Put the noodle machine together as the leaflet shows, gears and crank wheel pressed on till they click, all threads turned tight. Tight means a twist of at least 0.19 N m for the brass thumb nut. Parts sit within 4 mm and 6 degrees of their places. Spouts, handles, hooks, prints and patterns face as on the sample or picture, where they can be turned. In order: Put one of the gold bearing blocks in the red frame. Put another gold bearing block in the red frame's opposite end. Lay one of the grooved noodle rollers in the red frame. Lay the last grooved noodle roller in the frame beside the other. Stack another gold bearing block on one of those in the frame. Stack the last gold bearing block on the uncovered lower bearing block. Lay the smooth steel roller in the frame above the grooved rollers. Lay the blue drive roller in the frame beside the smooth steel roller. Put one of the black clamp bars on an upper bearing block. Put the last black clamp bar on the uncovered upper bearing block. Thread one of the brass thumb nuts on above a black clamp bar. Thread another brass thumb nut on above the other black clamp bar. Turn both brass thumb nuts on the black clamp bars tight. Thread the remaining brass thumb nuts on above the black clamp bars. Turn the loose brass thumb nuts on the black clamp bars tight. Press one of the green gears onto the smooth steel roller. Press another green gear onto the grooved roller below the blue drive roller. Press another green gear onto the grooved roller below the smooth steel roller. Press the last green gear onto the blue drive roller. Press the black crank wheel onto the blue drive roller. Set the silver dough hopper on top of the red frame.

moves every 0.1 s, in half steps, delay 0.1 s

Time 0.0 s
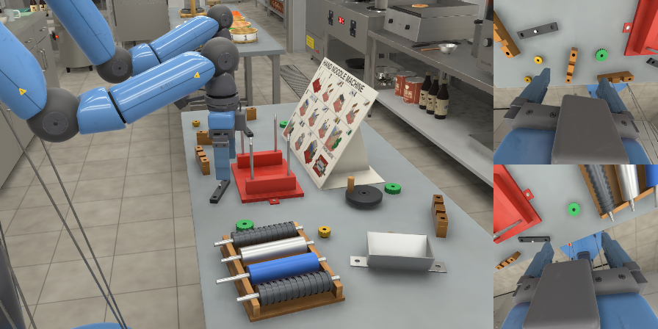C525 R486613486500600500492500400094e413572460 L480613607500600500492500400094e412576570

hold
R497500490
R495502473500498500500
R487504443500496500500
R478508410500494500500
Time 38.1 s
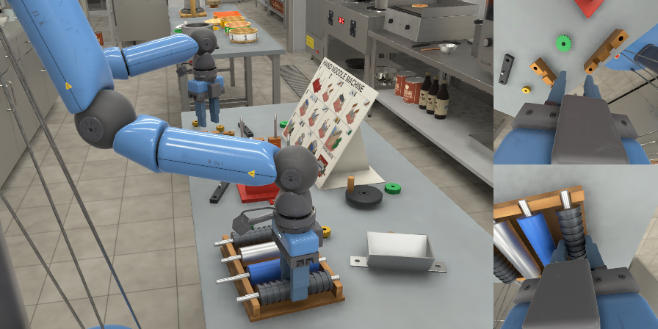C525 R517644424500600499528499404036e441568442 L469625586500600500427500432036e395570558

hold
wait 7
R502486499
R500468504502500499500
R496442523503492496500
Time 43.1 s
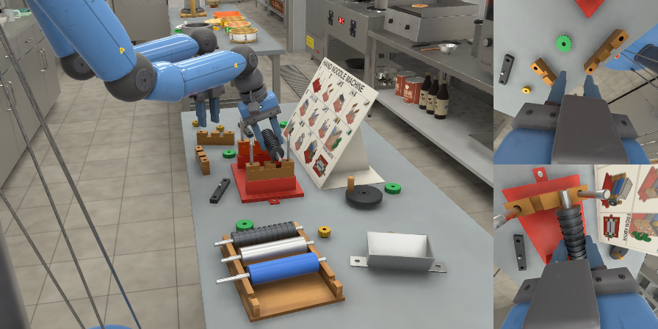C525 R513626544530595504594470515036e443561483 L469625586500600500427500432036e395570558

hold
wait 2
R499496498
hold
R499502498
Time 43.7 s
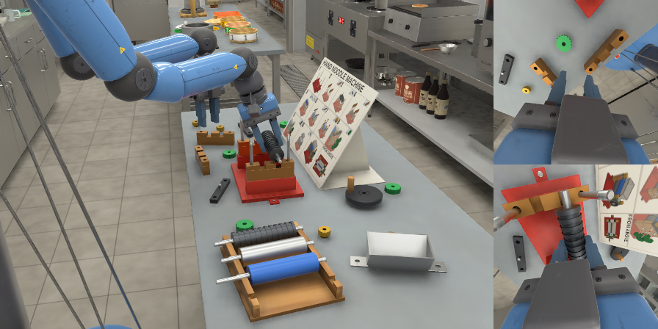C525 R513627544530595504594470515036e443561483 L469625586500600500427500432036e395570558

R500508500
R500512500
R498512501
R497512499
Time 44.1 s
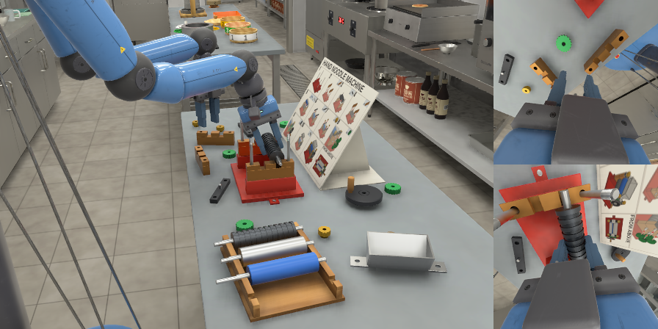C525 R513629544530595504594470515036e443561483 L469625586500600500427500432036e395570558

R500508500
hold
hold
R497500499500500500510
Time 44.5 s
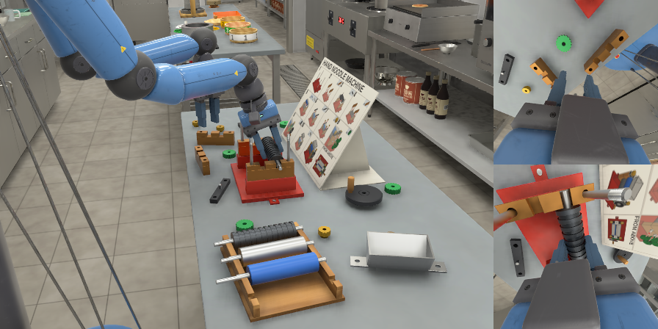C525 R513632544530595504594470515036e443561483 L469625586500600500427500432036e395570558

R497500499500500500509
hold
R500500500
hold
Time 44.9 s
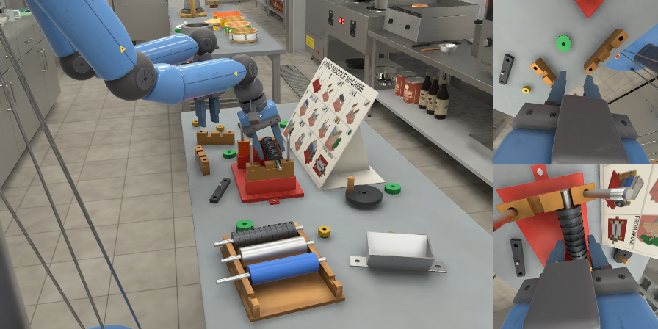C525 R513632544530595504594470515046e443561483 L469625586500600500427500432036e395570558

hold
hold
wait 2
R495484498 L495500491500508500509
R489466497500500500507 L493502479500518500500
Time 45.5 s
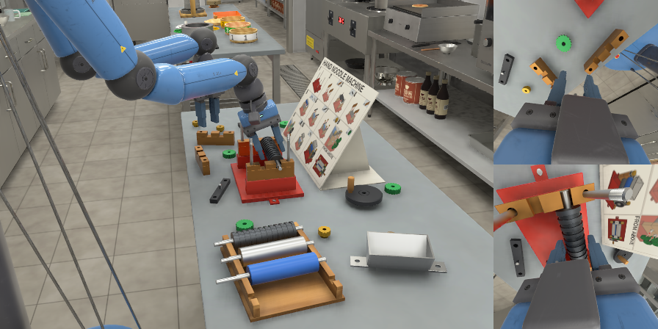C525 R513631544530595504594470515045e443561483 L469625586500600500427500432036e395570558

R480440493501502502500 L486506462500530500500
R475418484503506505500 L481508449500542500500
R477410458505522513500 L482508446500544500500
R480418431508538523500 L483510452500540500500
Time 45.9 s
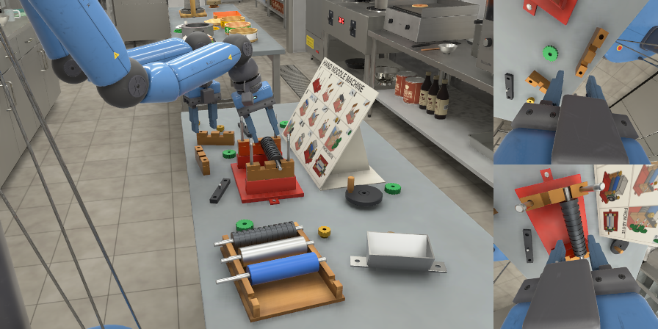C525 R509617542527596505596473511050e440563480 L466627577500600500412500453045e391571555

R490444414511548528500 L488518466499530498500
R497470408510556531500 L492526477500520500500
R499486402506560531500 L498524488500510500500
R497498399502562529500 L500518496
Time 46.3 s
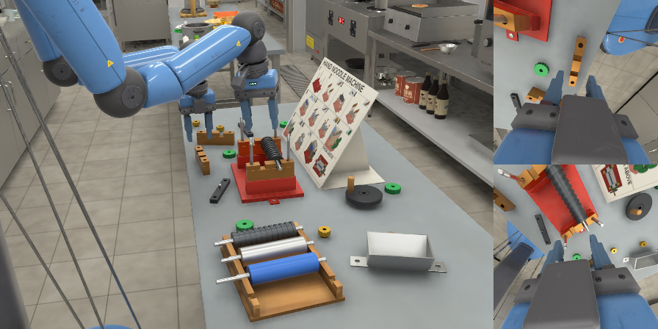C525 R507606523509599506596493472052e440566472 L464631570500600501404500472045e386572552

R495510395501562522500
R490520391497562515500 L498500501500500500500
R490530387494560510500
R494538385494558506500
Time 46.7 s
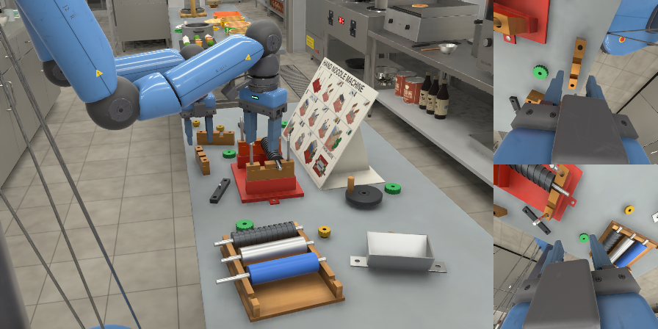C525 R506609499496600505573506431052e439568463 L464633570500600500404500473045e386572552

R497544390494552501500
R499548398494546497500
R500550413493538495500 L500500500
R500548429495528496500
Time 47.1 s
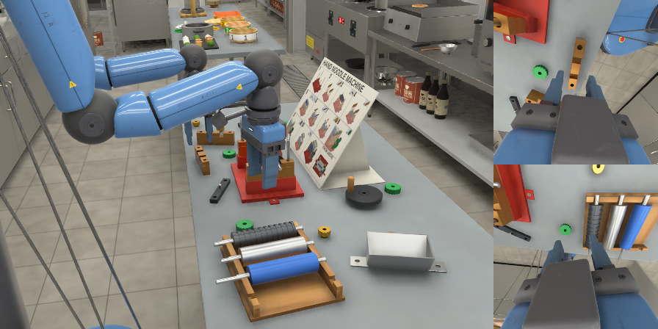C525 R505619476497600502541503409052e431571455 L464633570500600500404500473045e386572552

R500544450496520497500
R499538469496514497500 L500500500
R500528484
R501518493499502498500
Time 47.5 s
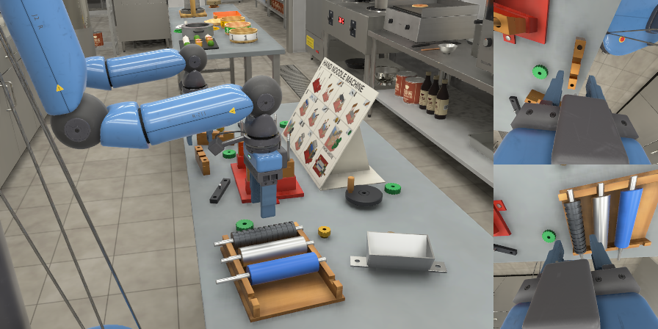C525 R505628466499600500528500404052e427572452 L464633570500600500404500473045e386572552

R501508497
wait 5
R500500500
hold
hold
hold
hold
L500500500
hold
hold
R498510501 L501514502
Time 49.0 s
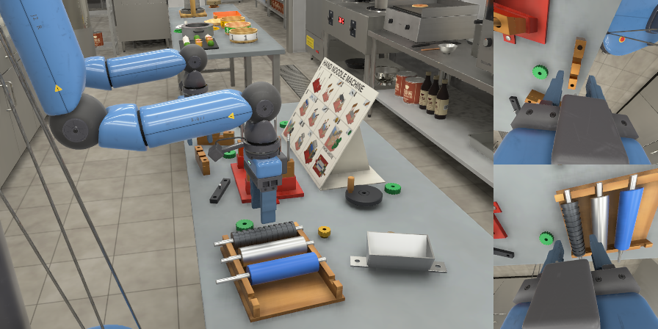C525 R505630465500600500528500404052e426572452 L464633570500600500404500473045e386572552

R498522501 L501530502
R499532503 L500540500
R501540502 L500542500
R500540500 L500538500
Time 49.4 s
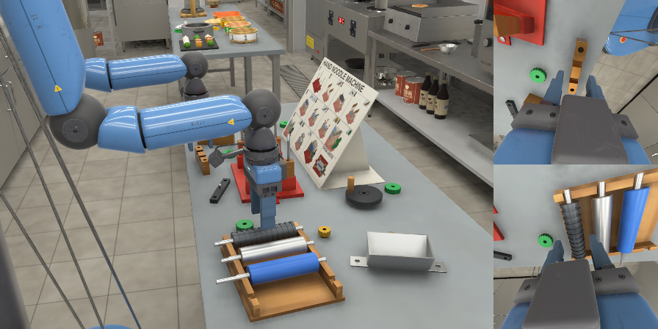C525 R505634466500600500528500404052e426572452 L464638570500600500404500473045e387572552

R499534498 L500530500
R500528500 L500516500
R500522500
R498512501
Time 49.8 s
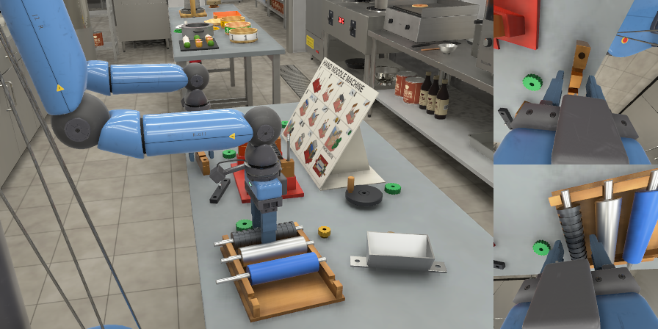C525 R505642466500600500528500404052e427572452 L464645570500600500404500473045e387572552

hold
hold
hold
R499500498500502500460 L500500500498500501460
R499500498500502500460 L500500500498500501460
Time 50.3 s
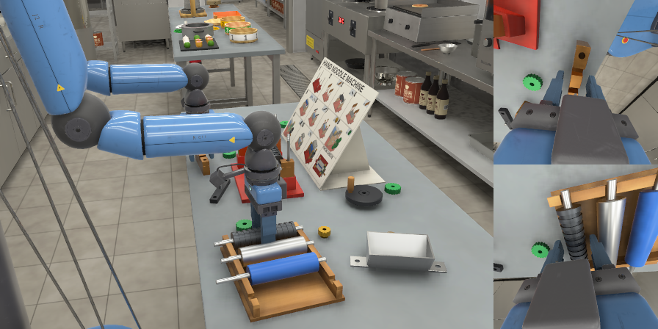C525 R505644466500600500528500404052e427572452 L464645570500600500404500473045e387572552

R500500500500500500460 L500498500500500500460
hold
L500500500500500500460
L500500500500500500471
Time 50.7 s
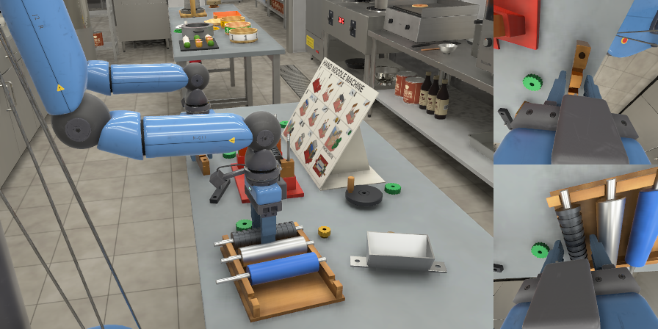C525 R505644466500600500527500404052e427572452 L464645570500600500404500473030e388572553

R500498500500500500461
hold
hold
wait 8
R500482500 L500484500
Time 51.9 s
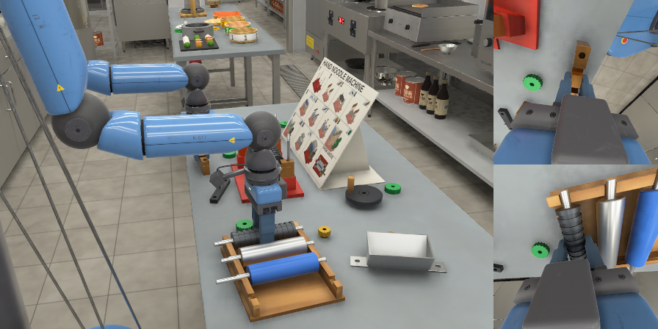C525 R505644466500600500527500404036e427572452 L464645570500600500404500473019e388572553

R501464502 L502466504500498500500
R502438512502494495500 L509448525500482500500
R504416528503488489500 L512438546500464500500
R510420560506474478500 L514444559500456500500
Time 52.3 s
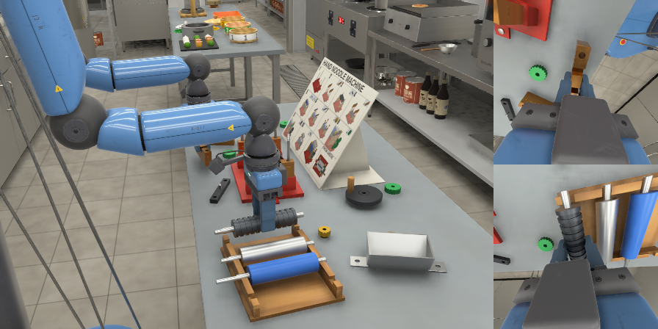C525 R505634468503600501530500405036e426572452 L466637574500600500407499464019e388572553

R517436593507460467500 L514460559500456500500
R521448605504454461500 L514472550500464500500
R525448605500452459500 L511478537502472499500
R524446598494450460500 L506484524502480499500
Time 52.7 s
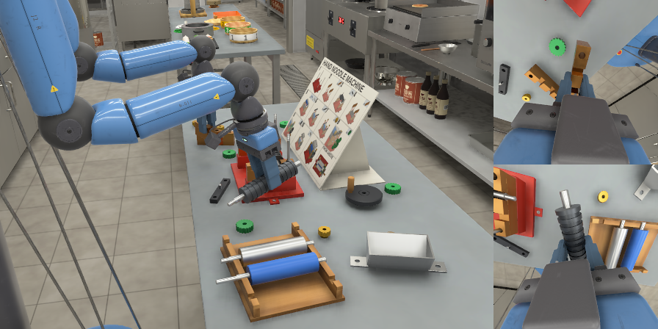C525 R510621487526596508556492418036e421573452 L469630586500600500422499438019e393570557

R522442595490450460500 L502488512500488500500
R519444592483450461500 L500490504
R513450591480452463500
R504462594475454466500
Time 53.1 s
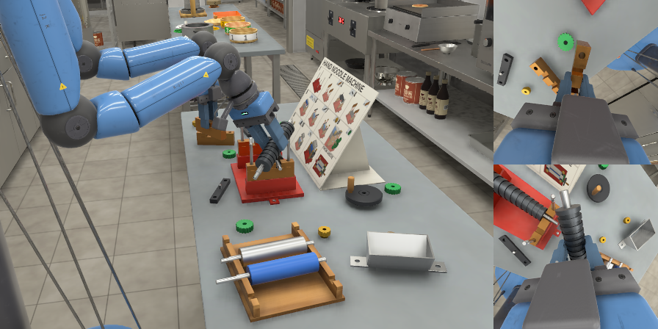C525 R514610508549586513577465446036e421573455 L469628588499600500427500432019e395569558

R496476596471454468500 L498498501
R484498595468456470500
R477516590465460474500
R473528576471468480500 L499496498
